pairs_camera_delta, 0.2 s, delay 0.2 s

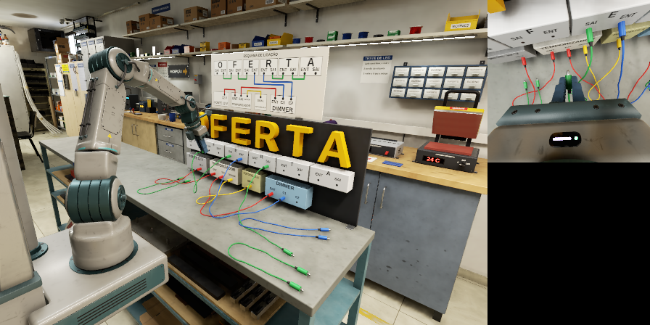R -180 -57 1216, 27 81 52, 68 22 -70, 11. Base. Camera 1363, 2 -96 -29

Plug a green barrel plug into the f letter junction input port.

position x=+21 y=+9 z=+63 rotation rx=+0.7 ry=-4.7 rz=-1.9 grip=-11 | base forward=+0 left=+0 turn_left=+0.0
